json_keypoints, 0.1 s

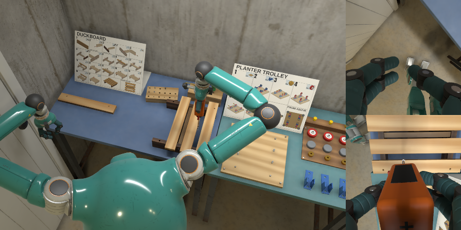R 343 -369 308, 1 1 -100, 89 -46 1, 35, tips 0 -25 144, 12 27 146, -12 28 146. L 423 299 215, 2 0 -100, 21 -98 1, 12, tips 0 15 146, 12 -14 147, -12 -14 147. Base. Camera -504 -46 1483, 57 -13 -81, -24 -97 -1
{"right": {"points": [340.9, -370.3, 428.4, 318.1, -356.5, 308.2, 367.1, -381.6, 308.7], "thumb": [0.0, -24.7, 144.0], "index": [11.5, 27.4, 146.3], "middle": [-11.5, 27.6, 146.1]}, "left": {"points": [420.5, 299.2, 335.2, 425.8, 283.0, 215.4, 419.2, 314.2, 215.1], "thumb": [0.0, 15.1, 145.7], "index": [11.5, -13.9, 146.8], "middle": [-11.5, -14.0, 146.7]}, "base": [0.0, 0.0, 0.000]}

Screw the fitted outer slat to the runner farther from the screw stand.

{"right": {"points": [285.6, -379.3, 429.4, 266.8, -372.2, 309.4, 305.3, -383.7, 309.5], "thumb": [0.0, 10.6, 126.6], "index": [11.5, -2.9, 135.2], "middle": [-11.5, -2.5, 135.0]}, "left": {"points": [420.2, 299.1, 335.6, 425.7, 282.7, 215.7, 418.9, 314.6, 215.5], "thumb": [0.0, 15.6, 146.1], "index": [11.5, -14.3, 146.9], "middle": [-11.5, -14.3, 146.8]}}
